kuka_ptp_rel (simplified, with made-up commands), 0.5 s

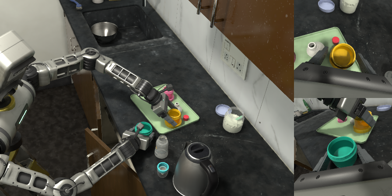R joints 55 -5 -60 57 -96 36 -45, 539 219 24, 23 89 -39, 97 -25 0, 78. L joints 85 48 -96 75 -119 42 42, 671 322 45, 70 1 -71, 1 -100 0, 88. Torso joints 350. Base. Camera 638 -936 1207, -6 76 -65, 99 11 4

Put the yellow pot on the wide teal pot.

R: GRIP(69.0)
L: PTP_REL {A1 -0.29, A2 -0.15, A3 -0.02, A4 -0.15, A5 -0.26, A6 -0.21, A7 0.21}
L: GRIP(59.3)
